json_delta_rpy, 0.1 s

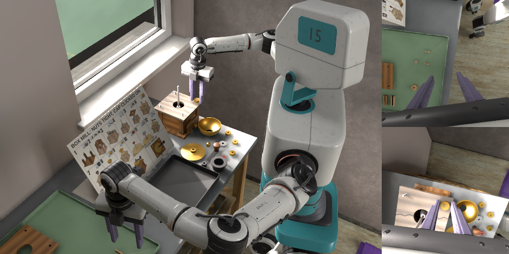R 465 -415 130, 1 0 -100, -98 21 -1, 31. L 470 400 228, 0 0 -100, -100 3 0, 64. Base. Camera 137 1009 1215, 18 -74 -65, -97 -24 0

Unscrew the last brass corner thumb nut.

{"right": {"grip": 0.00}}
